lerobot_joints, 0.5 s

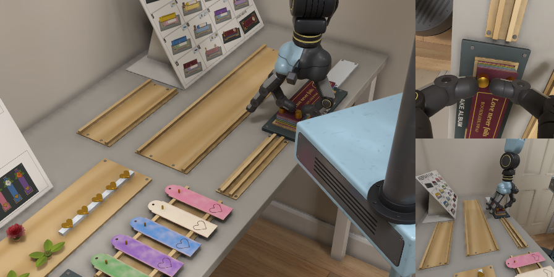R joints -15 27 -9 144 32 9 -63, 440 53 54, 2 2 -100, 78 63 3, 12, tips 0 -20 159, 30 101 175, 0 16 161, -30 102 173. Torso joints 517. Camera -551 719 853, 73 -33 -60, -41 -91 -1
{"j1.pos": -15.2, "j2.pos": 26.9, "j3.pos": -8.5, "j4.pos": 144.5, "j5.pos": 32.3, "j6.pos": 8.8, "j7.pos": -63.3, "grip.pos": 8, "thumb_x.pos": 0.0, "thumb_y.pos": -19.7, "thumb_z.pos": 158.5, "index_x.pos": 30.3, "index_y.pos": 100.5, "index_z.pos": 174.6, "middle_x.pos": 0.0, "middle_y.pos": 15.6, "middle_z.pos": 160.7, "ring_x.pos": -30.3, "ring_y.pos": 101.7, "ring_z.pos": 173.3, "t1.pos": 516.6}

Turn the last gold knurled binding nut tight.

{"j1.pos": -3.4, "j2.pos": 27.0, "j3.pos": 3.6, "j4.pos": 143.5, "j5.pos": 0.3, "j6.pos": 10.1, "j7.pos": -99.2, "grip.pos": 10, "thumb_x.pos": 0.0, "thumb_y.pos": -20.6, "thumb_z.pos": 157.5, "index_x.pos": 30.3, "index_y.pos": 120.9, "index_z.pos": 159.6, "middle_x.pos": 0.0, "middle_y.pos": 17.9, "middle_z.pos": 159.8, "ring_x.pos": -30.3, "ring_y.pos": 124.1, "ring_z.pos": 157.4, "t1.pos": 516.5}
